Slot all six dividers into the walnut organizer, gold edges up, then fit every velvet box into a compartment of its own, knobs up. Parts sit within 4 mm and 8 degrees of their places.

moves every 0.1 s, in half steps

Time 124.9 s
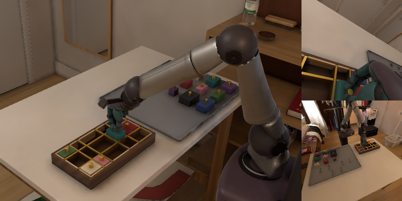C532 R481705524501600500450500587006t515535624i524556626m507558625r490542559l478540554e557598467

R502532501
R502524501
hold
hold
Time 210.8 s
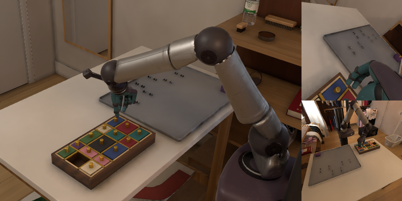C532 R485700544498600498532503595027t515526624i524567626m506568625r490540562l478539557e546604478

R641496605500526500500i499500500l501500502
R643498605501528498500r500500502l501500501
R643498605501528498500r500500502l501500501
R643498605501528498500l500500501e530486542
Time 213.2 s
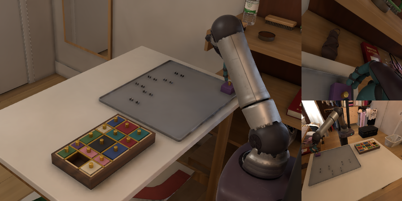C532 R600707629499600500587501549026t515526624i523567626m506568625r490540566l478539560e565616534

hold
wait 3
R499498496
hold
hold
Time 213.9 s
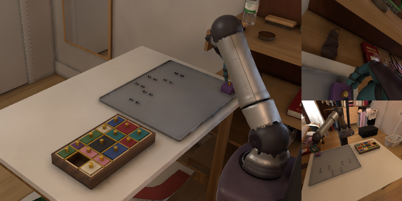C532 R600707629500600500587500549026t515526624i523567626m506568625r490540566l478539560e565616534

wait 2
R501512498t500504500i500494499m500495500
R501524496
R501530496i500495500m500495500
R501526498t500503500i500496500m500495500
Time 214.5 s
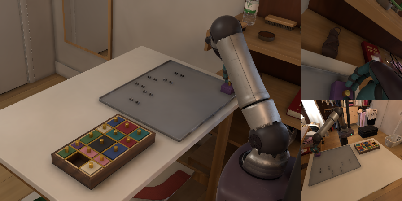C532 R600710629500600500587500549017t515530624i524562625m506563625r490540566l478539560e564617535

Rt500503500i500496500m501495500
R501506498i500495500m501495500
Rt500503500i500496500m500495500
Rt500503500i500495500m499500500
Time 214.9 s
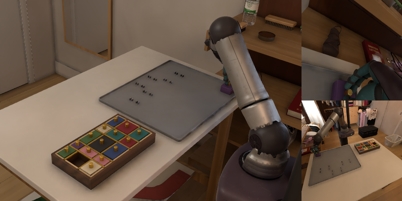C532 R600712629500600500587500549009t515533624i524557625m507557625r490540566l478539560e564618536

Rt500501500i500498500m500501500
Rt500503499m500498499r500500499l500500499
Ri499499499r500500497l501500497
R501494498t500504499i499498499m500496499
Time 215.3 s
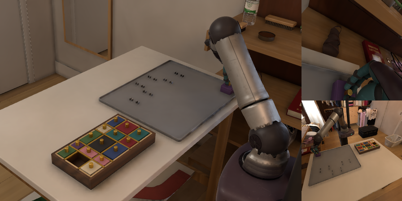C532 R600712629500600500587500549008t515533624i524556625m506557625r490540564l479539558e564618536

R501468498i499497499r500500497l501500497
R496436494l500501498
R477404475501498498500r500501498
R451394451501494498500i500498499m500498499
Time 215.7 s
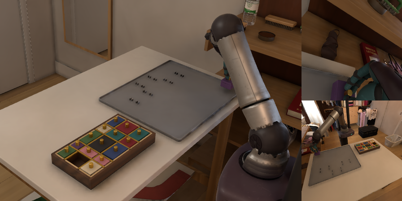C532 R598702627500600500587500550007t515533624i523555625m506556625r490541561l479540555e565614533

R421414422500486500500
R400444399500478500500
R387474386498470499500t500505498r500500499l500500499
R380490382498462499500t500506498
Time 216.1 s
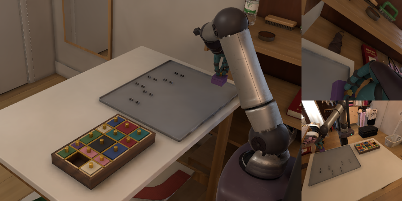C532 R582693612500600500580500560007t515533624i524555625m507556625r490541561l478540555e563604516

R379496379498460499500m500497499r500501498l500500499
R379498379500458500500t501505499i499497499e526454397
R379498379500458500500
R378500381499456502500
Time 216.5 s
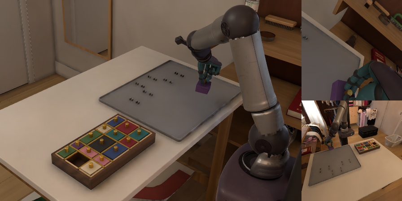C532 R562693593501600501564499577007t516533624i524555625m507556625r490542559l478540554e565596498

R378500381497456501500
R378500381497456501500
R380500382500458500500
R381500380500458500500
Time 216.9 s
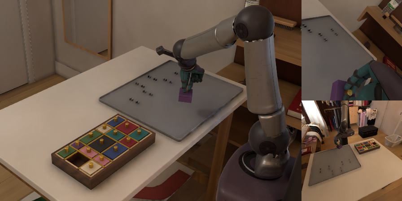C532 R543693575500600500544499590007t516533624i523555625m507556625r490542559l478540554e571592487

R381500380500458500500
R380498382497458501500
R380498382497456501500
R378498381497456501500
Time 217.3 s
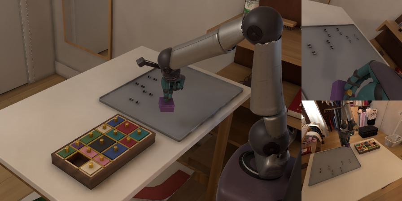C532 R523693556500600500522500598007t516533624i523555625m507556625r490542559l478540554e575590481

R378498381500456500500
R378498381500458500500
R380500382500458500500
R380500382499458502500
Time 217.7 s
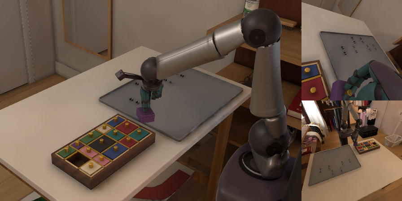C532 R503693537501600501499499600007t516533624i523555625m507556625r490542559l478540554e573591478

R380500382499458502500
R380498382499456502500
R380498382497456501500
R380498382497456501500
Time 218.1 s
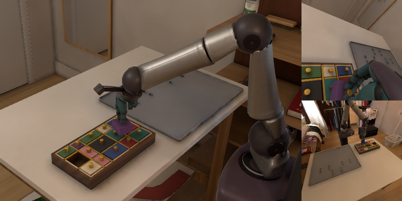C532 R484693518500600500475500597007t516533624i523555625m507556625r490542559l478540554e567593475

R380498382500458500500
R380500382500460500500
R382506383499468502500
R387514386499476502500
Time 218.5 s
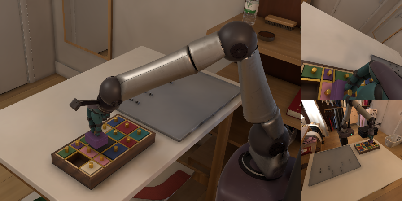C532 R464693499501600500455500590007t516533624i523555625m507556625r490542559l478540554e558597471

R409530409499484502500
R434542435t500505499i500498500l500500499
R466538465
hold
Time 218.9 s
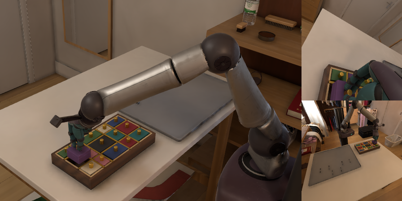C532 R453699489501600500451500587007t516534624i524555626m507556625r490542559l478540553e548604467

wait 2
R502498501
hold
R501500503499500502500
R502504505502498505500
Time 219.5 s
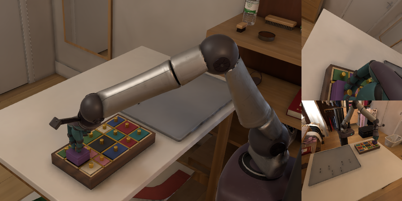C532 R453700489500600500451500587007t516534624i524555626m507556625r490542559l478540553e547604466

R504506508502496507500
R504508506502496505500
R503510503
R502516501
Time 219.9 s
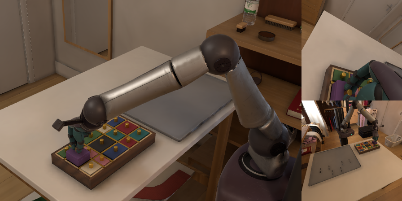C532 R453702489497600501449497586007t516534624i524555626m507556625r490542559l478540553e547604466

R502516501
hold
hold
hold
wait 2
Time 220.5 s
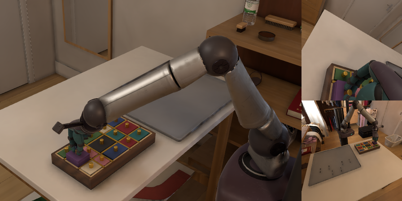C532 R453704489497600501449497586007t516534624i524555626m507556625r490542559l478540553e546605465

hold
R506498502
hold
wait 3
R502510501
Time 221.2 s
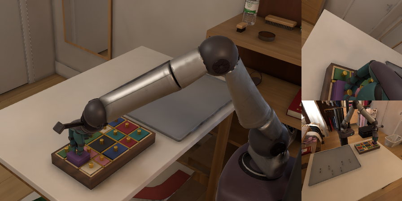C532 R453704490497600501449497586007t516534624i524555626m507556625r490542559l478540553e546605465

R502520501
R502532501
R500532500
R500524500
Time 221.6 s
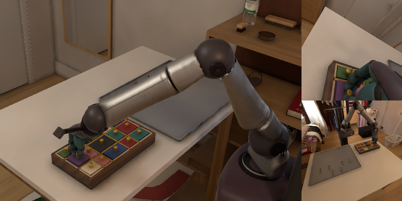C532 R453708490497600501449497586007t516534624i524555626m507556625r490542559l478540553e545606464

hold
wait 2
Rt500504499
R504492499t500501500i500499500m500499500
R504464499t500499500i500501500m500501500
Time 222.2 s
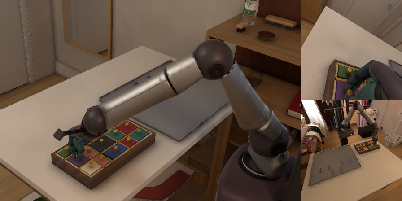C532 R453709490497600501449497586007t516533624i524555626m507556626r490542559l478540553e544607464

R506428500t500497500i500503500m500503500
R517390500t500495500i500506500m500505500
R535366497498500499500t500484500i500520499m500519499r500499503l500500502
R561364494499500497500t500488500i500518500r500498503
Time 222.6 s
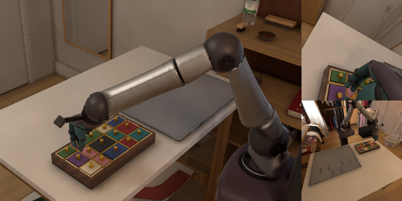C532 R455696489497600501449497586023t516526625i524564626m507564626r490542560l478540554e551602466

R582372490i500512500m500511500r500498504
R586394492499500496500r500499503l500500502
R577418493
R552450497r500500502
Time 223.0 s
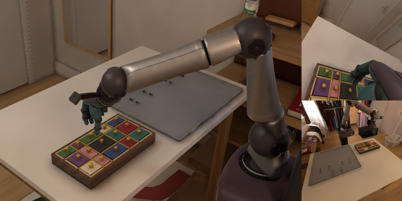C532 R467677488499600501449499586042t515518624i524575626m507575626r490540564l478540556e567593470

R529474497499500497500m499500500r500500502l501499503
hold
hold
hold
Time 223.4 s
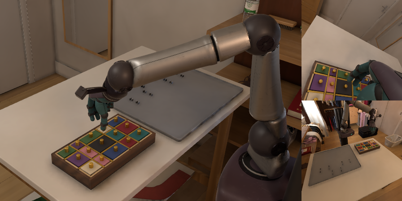C532 R471674487500600500449499586042t515518624i524575626m506575626r490540566l479539559e571592471

hold
hold
hold
hold
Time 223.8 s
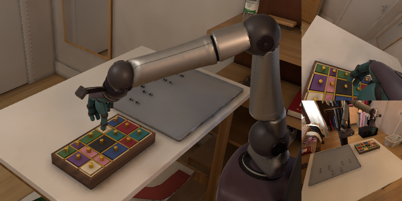C532 R471674487500600500449500586042t515518624i524575626m506575626r490540566l479539559e571592471

hold
hold
hold
hold
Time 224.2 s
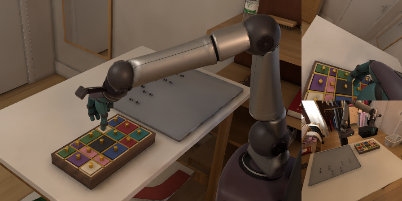C532 R471674487500600500449500586042t515518624i524575626m506575626r490540566l479539559e571592471

done
